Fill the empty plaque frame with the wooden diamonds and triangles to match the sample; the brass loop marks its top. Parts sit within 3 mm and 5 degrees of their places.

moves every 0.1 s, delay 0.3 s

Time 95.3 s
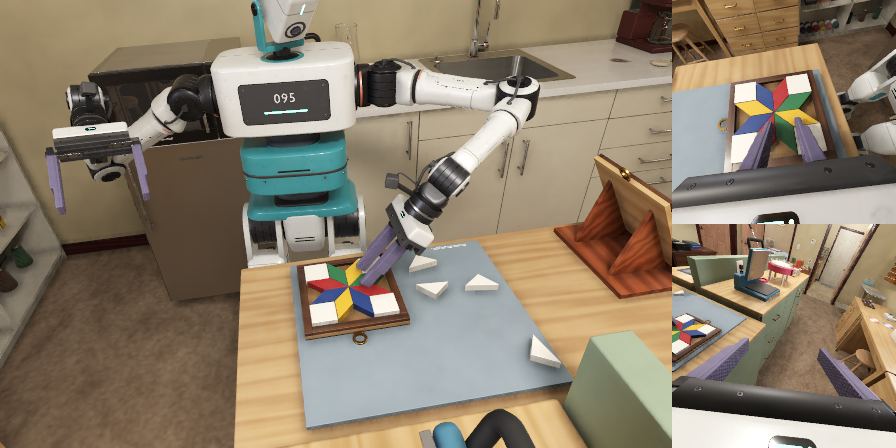C534 R389599420536544418411489456128e337625517 L504652426439578491485500599040e593586490

L537486493500502498500
L543492492501503498500
L545498492501503498500
L543504492500503498500
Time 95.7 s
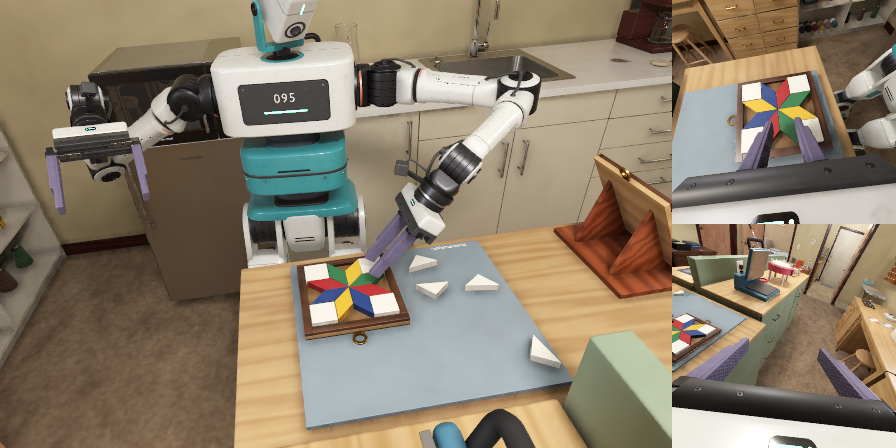C534 R389599420536544418411489456128e337625518 L515644424440580492488500599048e595584494

L537510493500503498500e499500500
L529515495e500501500
L516514497e500503499
L506512499500500499500e500502499
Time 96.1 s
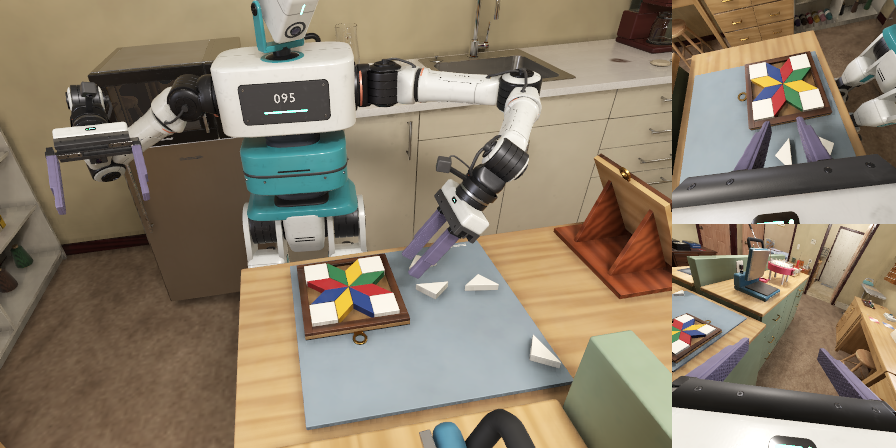C534 R389599420536544418411489456128e337625518 L532645421442581495492500600048e595584495

L501508500
L500504500
hold
hold
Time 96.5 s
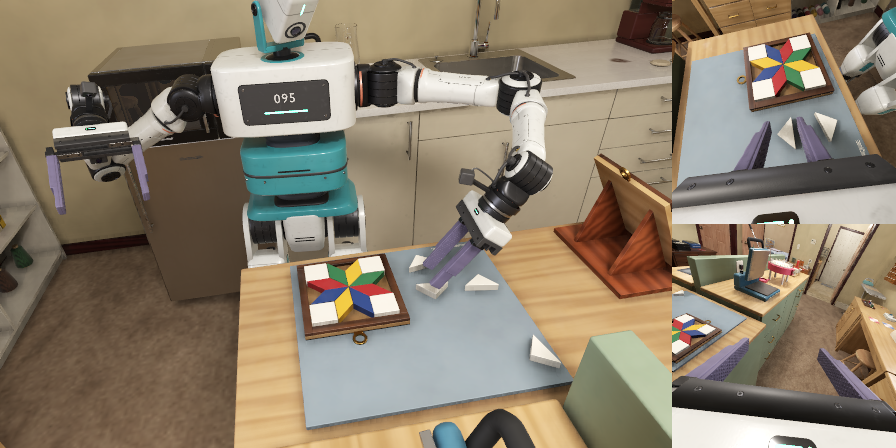C534 R389599420536544418411489456128e337625518 L539650420442582496493500600048e595585495

hold
L500507499
L500513499
L500513500
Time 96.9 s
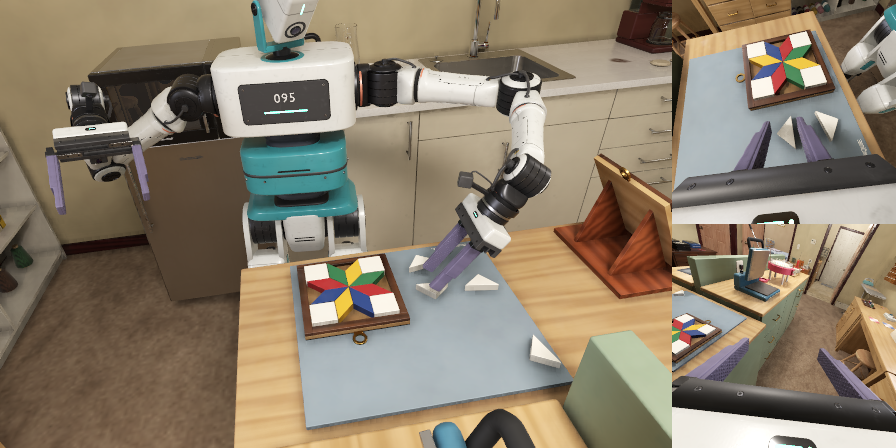C534 R389599420536544418411489456128e337625518 L539651420443582496493500600048e595585495

L500510500
L500507500
L500505500
hold
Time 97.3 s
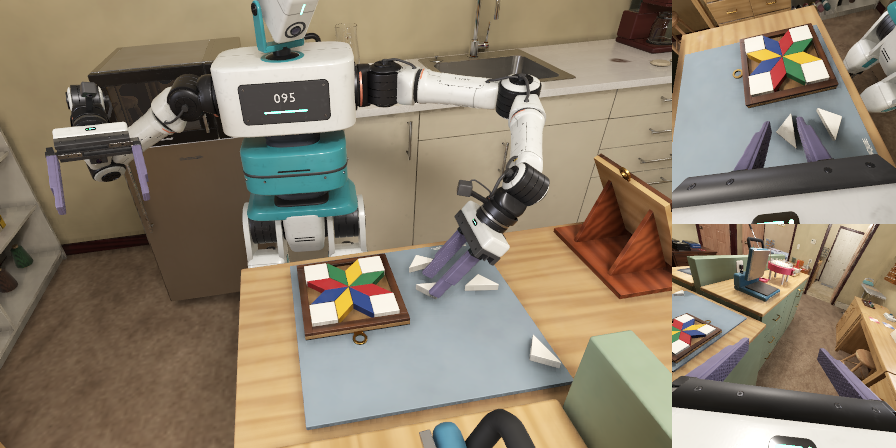C534 R389599420536544418411489456128e337625518 L539657420443582496493500600048e595587494

hold
L500500500500500500482
hold
hold
hold
